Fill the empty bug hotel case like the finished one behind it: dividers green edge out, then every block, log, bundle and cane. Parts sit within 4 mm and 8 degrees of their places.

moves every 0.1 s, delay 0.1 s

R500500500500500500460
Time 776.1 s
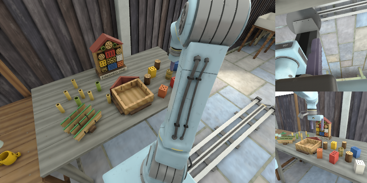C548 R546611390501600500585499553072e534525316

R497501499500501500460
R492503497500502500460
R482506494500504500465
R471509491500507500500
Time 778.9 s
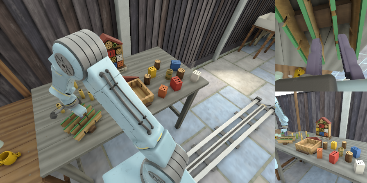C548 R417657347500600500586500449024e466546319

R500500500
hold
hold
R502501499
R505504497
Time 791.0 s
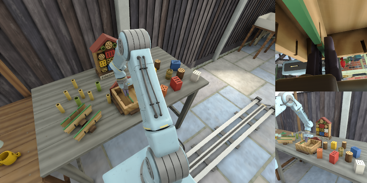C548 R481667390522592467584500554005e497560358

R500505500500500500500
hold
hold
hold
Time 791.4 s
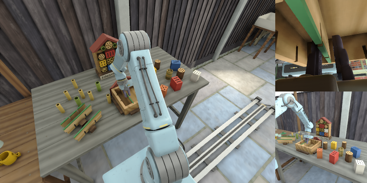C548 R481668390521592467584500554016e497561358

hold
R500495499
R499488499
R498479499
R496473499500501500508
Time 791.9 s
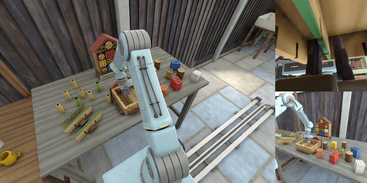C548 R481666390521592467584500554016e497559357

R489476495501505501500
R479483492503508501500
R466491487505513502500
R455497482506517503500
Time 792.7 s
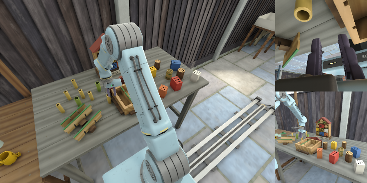C548 R454655379506596474598500520024e488550345

R444499478508522501500
R445499479508522500500
R445499479508523498500
R446499479508522498500
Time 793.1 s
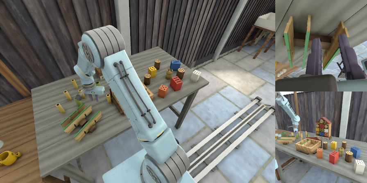C548 R430655369498599485599500487024e474549334

R451499481508520498500
R456499482507518498500
R464502485505514498500
R474505489503509498500
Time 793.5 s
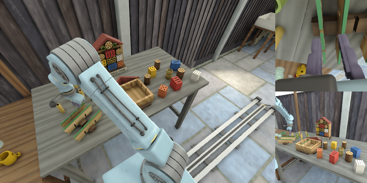C548 R408654361499600498590500457024e459553321

R484507494501505499500
R491506497
R496504499
hold
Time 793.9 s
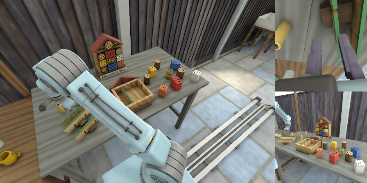C548 R400657357501600500586500449024e452557317

hold
hold
R504502498
R507505496
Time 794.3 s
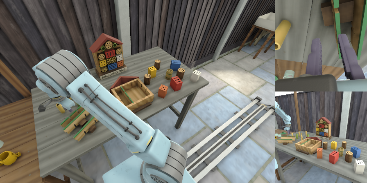C548 R400657357500600500586500449024e452558317

R511511495501500500500
R513516494e503498503
R509519496e500503506
R504520499e496508505
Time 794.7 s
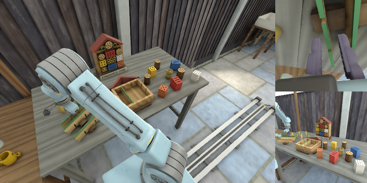C548 R404663355500600501586500449024e453557317

R502516499e496508503
R502509499e498504501
R502504499
hold
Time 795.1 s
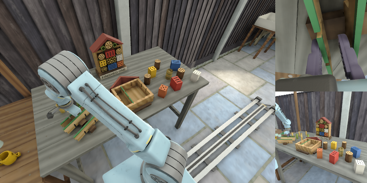C548 R405668354500600501586500449024e451559318

R500500500
R500500500500500500476
hold
R500500500
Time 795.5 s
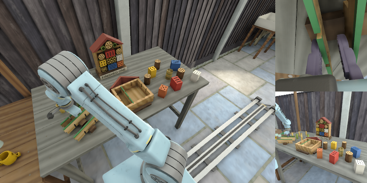C548 R405668354500600501586500449019e451559318

hold
hold
hold
hold
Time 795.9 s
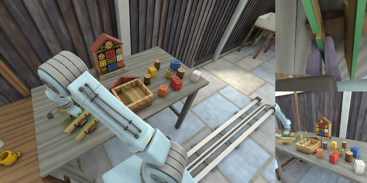C548 R405668354500600501586500449005e451559318

hold
R500495500
R500488500
R500477500
R501468500500499500500
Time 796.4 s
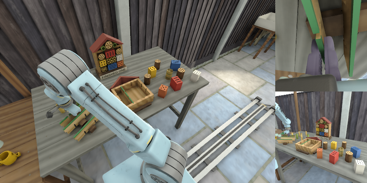C548 R405665354500600501586500449005e452558318

R504465502500498500500
R509468505499497500500
R519478510499494499500
R531488515499490499500
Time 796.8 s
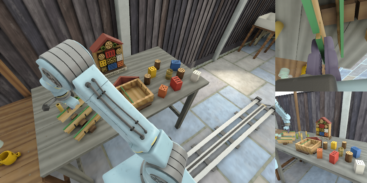C548 R410650357501600500589500454005e460549316

R541496520498486499500
R549498525498483498500
R553499527499482497500
R553499526499482497500
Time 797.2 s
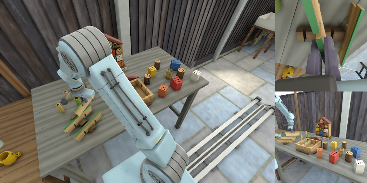C548 R428648365503600499597497474005e469545321

R554500526499482497500
R554499527499482497500
R554499528499482497500
R553499527499482498500
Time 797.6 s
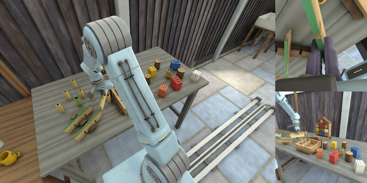C548 R451648377508600498600492502005e481542329

R554499527500482497500
R554499527500482497500
R553500527500482497500
R551500527500483497500
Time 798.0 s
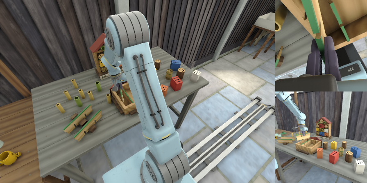C548 R475648390512599500595489529005e493540336

R546499524500484497500
R540500521501486498500
R530504515501490499500
R520508510500493499500
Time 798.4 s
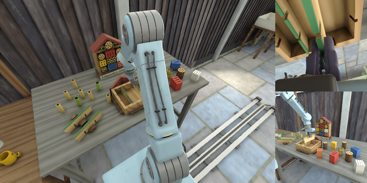C548 R496648400515599504585485551005e505541342

R510509506
R505509502
hold
hold
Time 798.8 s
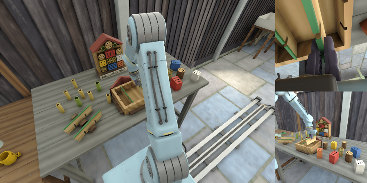C548 R499652402515599504583485554005e506543344

R499500500
hold
hold
hold
R500504500500499500500
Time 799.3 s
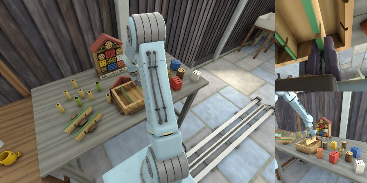C548 R499652402515599504583485553005e506543344

R500507500
R500506501501499500500
R499503502502500501500
R499504501503500501500
